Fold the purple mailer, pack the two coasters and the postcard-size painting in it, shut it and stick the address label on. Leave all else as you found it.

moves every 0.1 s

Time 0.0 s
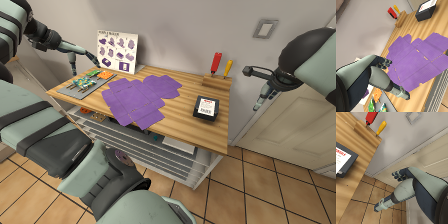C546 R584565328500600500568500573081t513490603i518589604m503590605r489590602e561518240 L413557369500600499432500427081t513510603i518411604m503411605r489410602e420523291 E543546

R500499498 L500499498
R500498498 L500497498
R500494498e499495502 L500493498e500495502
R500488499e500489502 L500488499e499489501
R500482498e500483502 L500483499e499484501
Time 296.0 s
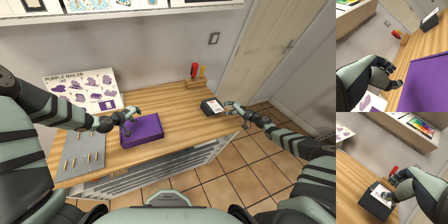C550 R592635370446571545472434570031t513517605i517561605m503561605r489562603e618582273 L459624345515593534461537416031t513482604i518439605m504439605r489439602e423527286 E500550

R508503507502501502500
hold
hold
hold
hold
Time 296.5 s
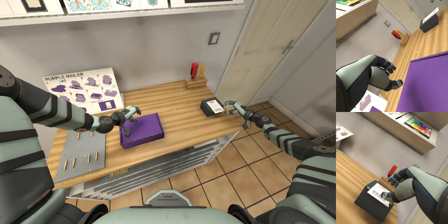C550 R593635371445570546474433569031t513517605i517561605m503561605r489562603e617587275 L459624345515593534461538416031t513482604i518439605m504439605r489439602e423527286 E500550

hold
R499499500
R498499500
hold
hold
hold
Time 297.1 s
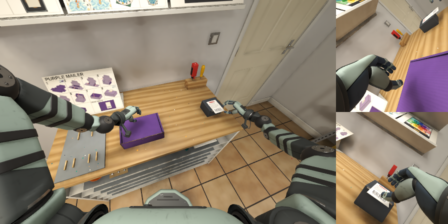C550 R593636372445570547474433569031t513517605i517561605m503561605r489562603e616587275 L459624345515593534461537416031t513482604i518439605m504439605r489439602e423527286 E500550

R498508501
R496518503
R495522504
R496521504
R494517507
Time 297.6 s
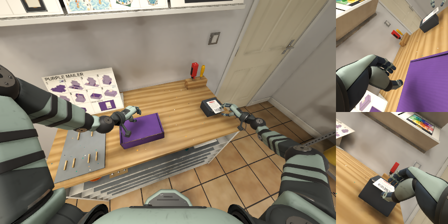C550 R592645374445570546473433569031t513517605i517561605m503561605r489562603e611596279 L459624345515593534461537416031t513482604i518439605m504439605r489439602e423527286 E500550

R493512510
R495505507
hold
hold
Rt500503500i500498500m500498500r500497500
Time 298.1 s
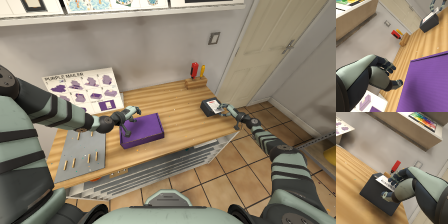C550 R590648377445570546473433569031t513517605i517561605m503561605r489562603e606602282 L459624345515593534461537416031t513482604i518439605m504439605r489439602e424527286 E500550

Rt500506500i500494500m500495500r500494500
Rt500506500
Rt500506500i500494500m500495500r500494500
Rt500505500i500494500m500495500r500499499
Rt500505500i500494500m500495500
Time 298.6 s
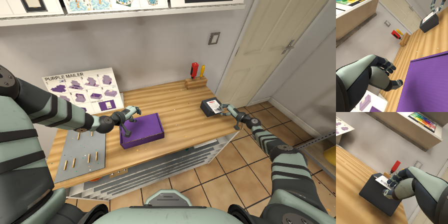C550 R590648377445570547474433569016t513525605i517553606m503555605r489556603e606602282 L459624345515593534461538416031t513482604i518439605m504439605r489439602e424527286 E500550

R499500498t500506500i500494500m500499500
Rt500506500i500494500
Rt500506499i500494499
Rt500503499m500498499r500501500
Rt501508497i500496498m500496498r500500501
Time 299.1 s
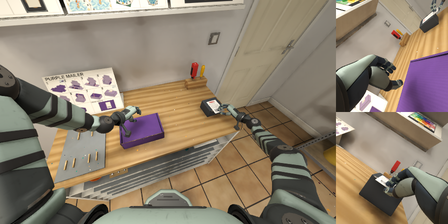C550 R590648377445570547474433569009t513529605i518546606m503555606r489557602e606602282 L459624345515593534461538416031t513482604i518439605m504439605r489439602e424527286 E500550

Rt501510496i500495497m500495498r500499500
Rt501511496
Rt500510497i499493498m500494499r500498499
Rt500509497i499491497m500494498
Rt500509497m500493498
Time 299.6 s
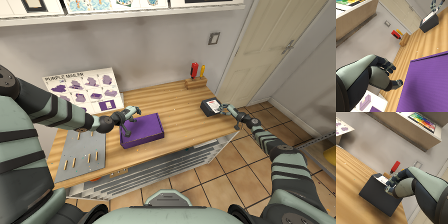C550 R590647377445569547474432569005t513533603i518547605m503555606r489555601e606602282 L459624345515593534461538416031t513482604i518439605m504439605r489439602e424527286 E500550

Rt501510496i499490496
R499500498t501511496i499490496
R501494494t501512495i499489495m501493497r500499500
R503485488t501511496
R506473482
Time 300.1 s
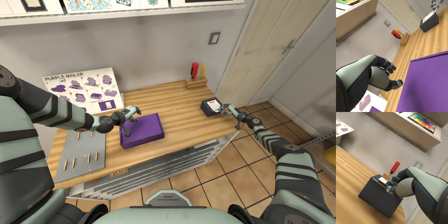C550 R591645375445570547473433569000t512537602i517545604m504550604r489554601e610596279 L459625345515593534461537416031t513482604i518439605m504439605r489439602e424527285 E500550

R507463479m500499500
R506460480
R505460481
R504462482e519474471
R504464484
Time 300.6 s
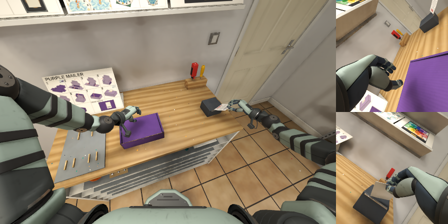C550 R595625366446570547474433569000t512537602i517544604m504550604r489554601e622577267 L459624345515593534461537416031t513482604i518439605m504439605r489439602e423527286 E500550

R502476489t503506498i499492497
Rt502503499i500494498
Rt503504499
hold
Ri499494498
